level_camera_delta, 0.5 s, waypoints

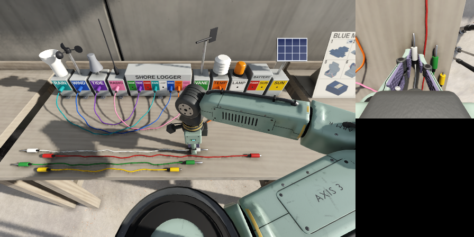R 61 537 301, 10 99 -1, -5 0 -100, 17. Base. Head 0 50. Camera 563, 0 77 64, 100 0 0

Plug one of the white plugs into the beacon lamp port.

R500507500500500500483 B500500500
